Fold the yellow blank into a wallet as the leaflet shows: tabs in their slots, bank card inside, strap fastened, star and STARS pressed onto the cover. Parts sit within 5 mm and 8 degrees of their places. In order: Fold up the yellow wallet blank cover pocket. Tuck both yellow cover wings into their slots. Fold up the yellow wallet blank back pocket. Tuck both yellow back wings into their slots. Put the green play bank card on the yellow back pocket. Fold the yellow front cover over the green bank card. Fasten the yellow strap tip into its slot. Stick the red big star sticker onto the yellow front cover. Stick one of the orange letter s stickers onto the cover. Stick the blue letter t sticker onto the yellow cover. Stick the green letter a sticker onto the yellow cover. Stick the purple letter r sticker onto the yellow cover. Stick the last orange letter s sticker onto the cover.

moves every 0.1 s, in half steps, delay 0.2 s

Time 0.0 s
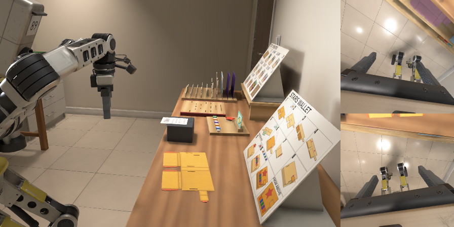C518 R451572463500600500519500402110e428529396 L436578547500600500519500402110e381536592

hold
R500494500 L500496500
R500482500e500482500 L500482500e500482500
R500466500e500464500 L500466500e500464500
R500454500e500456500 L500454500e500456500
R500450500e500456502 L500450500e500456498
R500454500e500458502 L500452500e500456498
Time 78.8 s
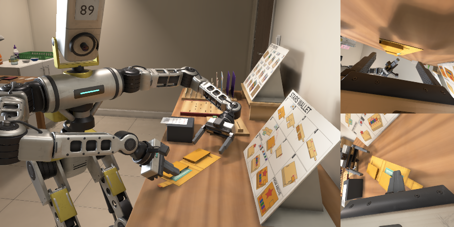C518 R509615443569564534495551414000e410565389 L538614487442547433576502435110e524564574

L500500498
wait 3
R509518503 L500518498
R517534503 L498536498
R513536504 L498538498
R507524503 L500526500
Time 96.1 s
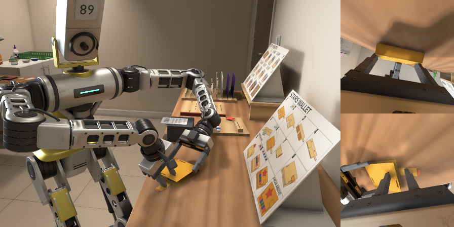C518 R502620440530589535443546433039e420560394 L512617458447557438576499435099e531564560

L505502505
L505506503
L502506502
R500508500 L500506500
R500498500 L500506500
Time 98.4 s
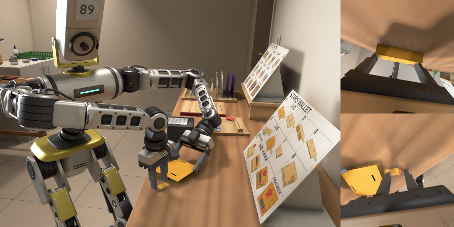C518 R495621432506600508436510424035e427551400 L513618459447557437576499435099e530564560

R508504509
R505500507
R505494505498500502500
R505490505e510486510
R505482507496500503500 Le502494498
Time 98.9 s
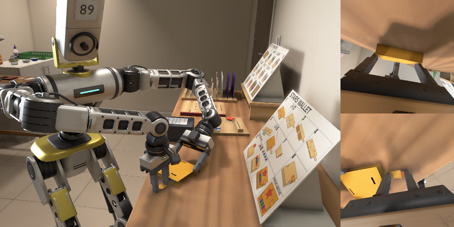C518 R496623433506600507436510424036e429552401 L513618459447557437576499435099e530564560

R505476507496500503500
R508474511496500503500
R510476512497500505500
R513476514495500505500
R515476518494500503500
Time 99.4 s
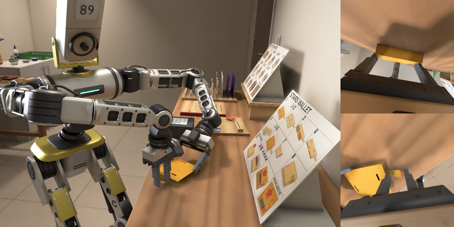C518 R498617435503600504435505424035e432547405 L513618459447557437576499435099e530563560

R518480519496500503500
R517484517496500503500
R512490512
R507496507
hold
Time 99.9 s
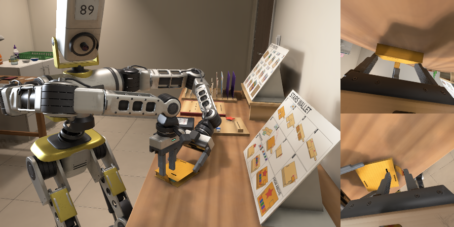C518 R502612440500600500435500424035e437545411 L513618459447557437576499435099e530563560

R502500502
hold
hold
hold
R500500500500500500485
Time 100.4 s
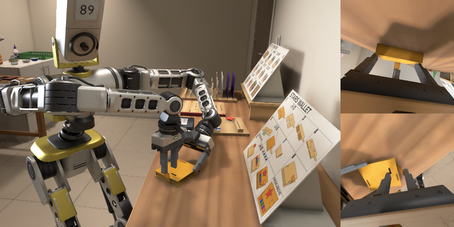C518 R502611441500600500435500424035e438545411 L513618459447557437576499435099e530563560

R500498500500500500465
hold
R500498498
hold
R500498498
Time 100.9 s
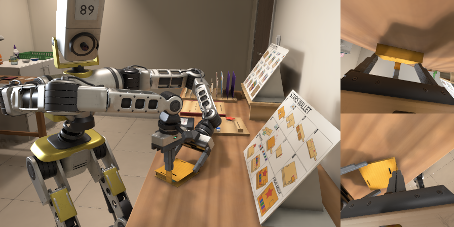C518 R502611440500600500435500424000e437545411 L513618459447557437576499435099e530563560

hold
R498500498
R493500493
R487502486
R485506482
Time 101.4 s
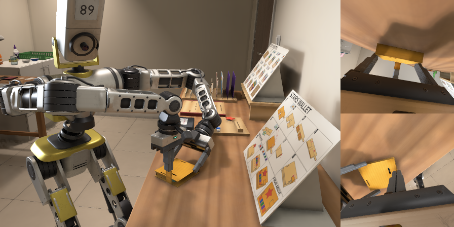C518 R502611440500600500435500424000e437545410 L513618459447557437576499435099e530563560

R482512479
R482516479
R484520480
R487524482
R489526486
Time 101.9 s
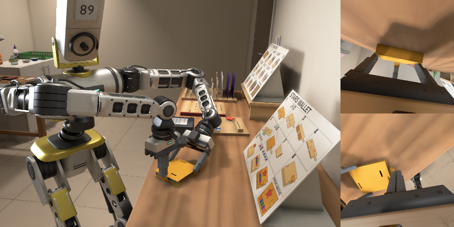C518 R497614434500600500435500424000e432546405 L513618459447557437576499435099e530563560

R492528489
R495528493
R497524494
R498518498
R502514502
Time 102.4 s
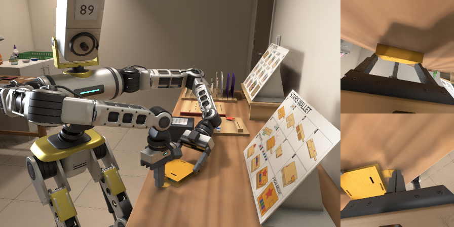C518 R495621431500600500435500424000e431549403 L513618458447557437576499435099e530563560

R505508505500500502510
R505506505495500505500
R502506502490500510500
R500504500482500515500
R500506502479500518500
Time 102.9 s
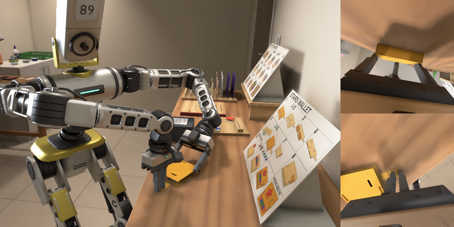C518 R495623432496600496435494424010e434550406 L513618459447557437576499435099e530563560

R502506502482500515500
R503506504490500510503 L500506502
R503508504495500505503
R505510507500500500495 L500506502
R505510507504500497500
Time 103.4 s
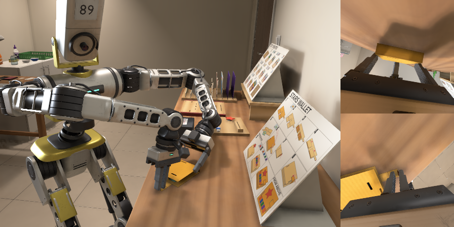C518 R495623432485597482437477426011e440549413 L513618459447557437576499435099e530563560

R502510502507500495495
R502510502511500492500
R500508500512500490500
R500502498510500490500 L500506500
R500498500509500492500
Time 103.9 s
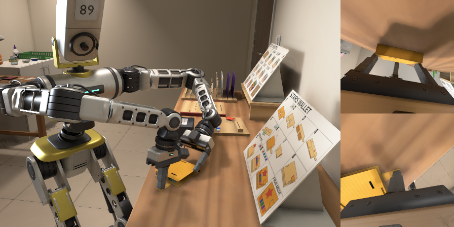C518 R496623433491599489436486425000e438549410 L513618459447557437576499435099e530563560

R498500498513500492500
R497500496514500489517
R499502496511502492500
hold
R500500502
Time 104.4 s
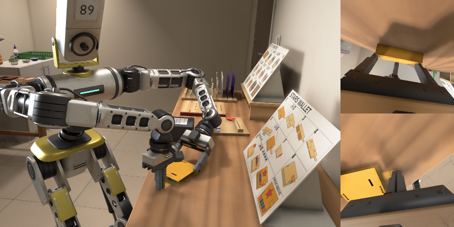C518 R496623432500600500435500424017e432550404 L513618459447557437576499435099e530563560

hold
hold
hold
L500506502
hold
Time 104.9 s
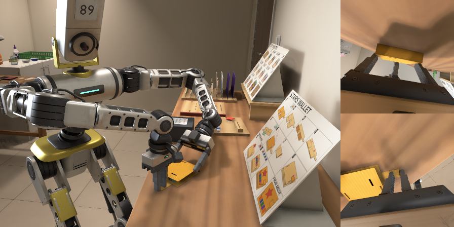C518 R496623433500600500435500424017e432551404 L513618459447557437576499435099e530563560

hold
hold
R502506500500498500500 L500504500
R502510500 L500502500
L500502502
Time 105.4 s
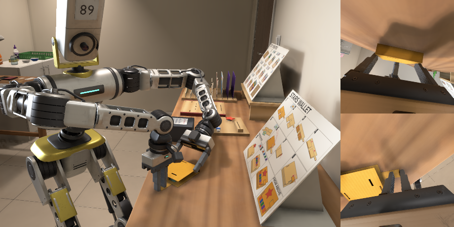C518 R496623433500600500435500424017e432551404 L513618459447557437576499435099e530563560

hold
L500502502
L500502502
R500504498 L500504502
R500500498
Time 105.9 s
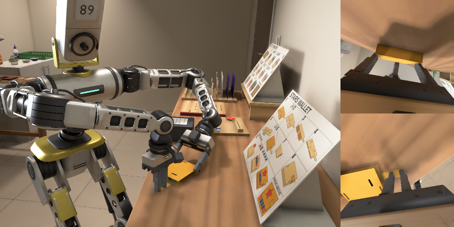C518 R496623433500600500436500424016e432551404 L513618459447557437576499435099e530563561

R502498500 L500506502
hold
hold
L500506500
hold
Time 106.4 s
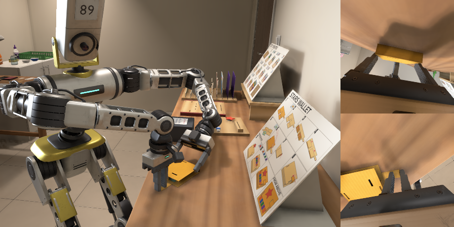C518 R496623433500600500435500424017e432551404 L513618459447557437576499435099e530563561

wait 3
R502500502
R503494504
R503488504
R507480507
R510476510
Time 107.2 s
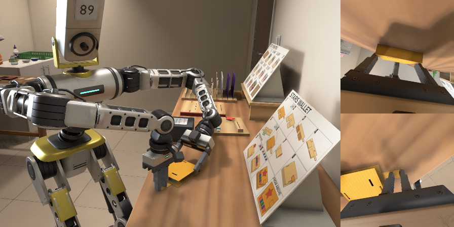C518 R496622433500600500435500424017e432550404 L513618459447557437576499435099e530563561

R513476514e508482513
R513478516
R518480519
R520484523
R523490527
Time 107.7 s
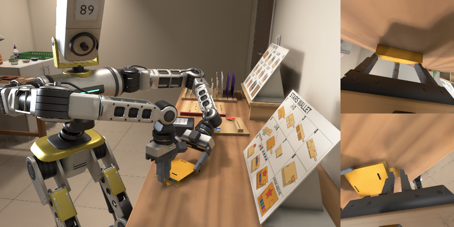C518 R499616436500600500435500424017e435546408 L513618459447557437576499435099e530563561

R523496527
R520502523496500503500
R518508519493500505500
R515512514491500506500
R508512509491500508500
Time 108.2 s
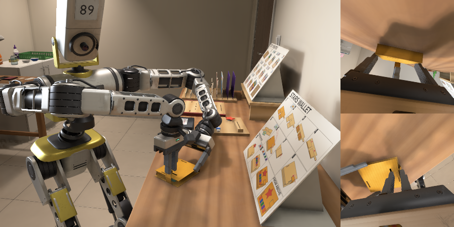C518 R505614443498600499435498424017e442547416 L513618459447557437576499435099e530563561

R502510502
R498508498498500502496
R499506496
R500506498
R500506498502500498500
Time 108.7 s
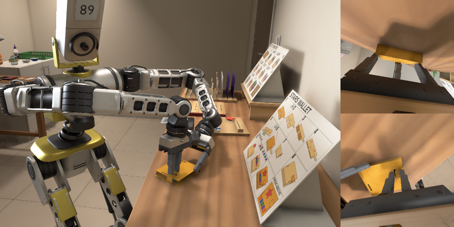C518 R506616444494600493436491424013e444548420 L513618459447557437576499435099e530563561

R500506498504500497500
R502506502504500497500
R505508503503500495500
R502508502503500495503
R500506500506500497500
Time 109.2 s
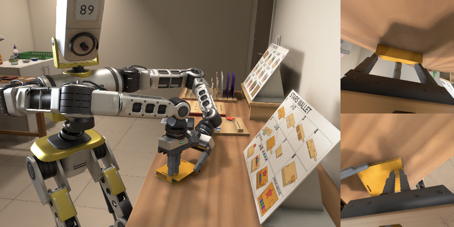C518 R506617445496600495435494424013e444549418 L513618459447557437576499435099e530563561

hold
hold
hold
R500498498 L500504500502500500511
R497486496500500500540 L500502500500500500500
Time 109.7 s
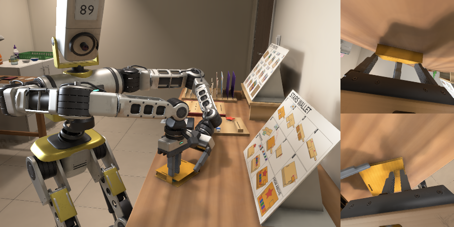C518 R506618445498600498435497424016e443549417 L513618459447557437576499435099e530563561

R483466485504500497540
R462454470507498493540 L500494498
R436460448514500487500 L500486498
R416470435522500484500 L504476501
R405476429525500481500e359498400 L521472519
